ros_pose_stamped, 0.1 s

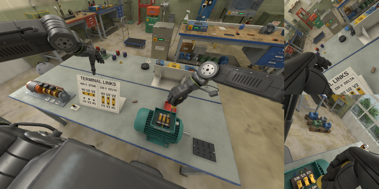R 447 -43 399, 0 -2 -100, -48 88 -1, 21, tips 12 21 104, 17 53 104, 3 56 104, -11 50 102, -23 52 92. L 443 371 527, 0 0 -100, -98 -21 0, 81, tips 13 10 103, 18 -89 104, 3 -90 105, -11 -90 102, -24 -88 86. Base. Camera 127 28 803, 61 21 -77, 33 -94 0
right_pose: {position: {x: 0.4473, y: -0.0432, z: 0.3991}, orientation: {x: 0.249, y: -0.968, z: 0.008, w: 0.003}}
right_gripper: {position: 0.0209}
right_thumb: {thumb_x: 0.0124, thumb_y: 0.0207, thumb_z: 0.1040}
right_index: {index_x: 0.0171, index_y: 0.0525, index_z: 0.1043}
right_middle: {middle_x: 0.0031, middle_y: 0.0559, middle_z: 0.1043}
right_ring: {ring_x: -0.0109, ring_y: 0.0501, ring_z: 0.1018}
right_little: {little_x: -0.0228, little_y: 0.0519, little_z: 0.0918}
left_pose: {position: {x: 0.4431, y: 0.3710, z: 0.5273}, orientation: {x: 0.777, y: -0.629, z: 0.000, w: 0.001}}
left_gripper: {position: 0.0806}
left_thumb: {thumb_x: 0.0126, thumb_y: 0.0104, thumb_z: 0.1033}
left_index: {index_x: 0.0177, index_y: -0.0890, index_z: 0.1043}
left_middle: {middle_x: 0.0034, middle_y: -0.0895, middle_z: 0.1053}
left_ring: {ring_x: -0.0105, ring_y: -0.0901, ring_z: 0.1021}
left_little: {little_x: -0.0237, little_y: -0.0879, little_z: 0.0857}
base: {forward: 0.0000, left: 0.0000, turn_left: 0.000}

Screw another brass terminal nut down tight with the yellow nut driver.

right_pose: {position: {x: 0.4465, y: -0.0423, z: 0.3968}, orientation: {x: -0.026, y: -1.000, z: 0.006, w: 0.005}}
right_gripper: {position: 0.0062}
right_thumb: {thumb_x: 0.0143, thumb_y: 0.0477, thumb_z: 0.0940}
right_index: {index_x: 0.0166, index_y: 0.0403, index_z: 0.1002}
right_middle: {middle_x: 0.0042, middle_y: 0.0423, middle_z: 0.0988}
right_ring: {ring_x: -0.0107, ring_y: 0.0492, ring_z: 0.1015}
right_little: {little_x: -0.0228, little_y: 0.0528, little_z: 0.0918}
left_pose: {position: {x: 0.4427, y: 0.3698, z: 0.5277}, orientation: {x: 0.777, y: -0.629, z: 0.000, w: 0.001}}
base: {forward: -0.0001, left: 0.0000, turn_left: 0.000}
